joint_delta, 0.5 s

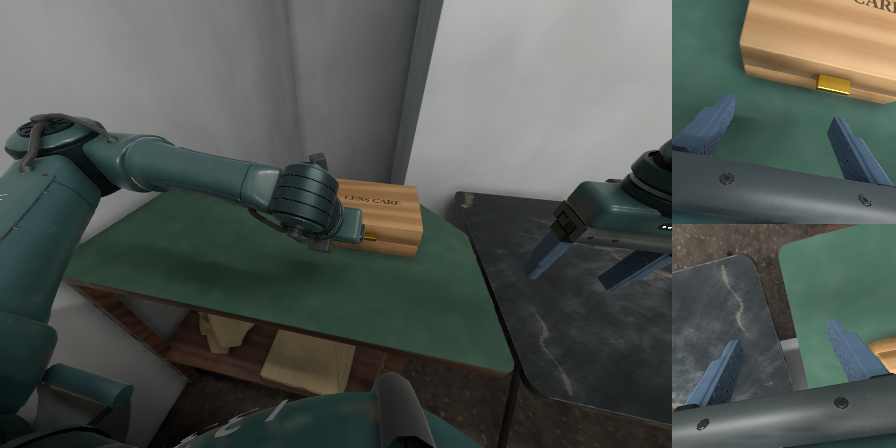R joints 99 60 -70 124 105 -108 66, 359 -238 175, 9 0 -100, -1 100 0, 79. L joints 101 36 -94 131 -120 90 96, 435 94 112, 63 -1 -78, 0 -100 0, 88. Torso joints 266. Base. Head 13 39. Camera 113 19 405, 76 17 -63, 22 -98 0

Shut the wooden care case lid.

R503498501498502497501500 L549692576510749519307516 T498 B500500500 E501500
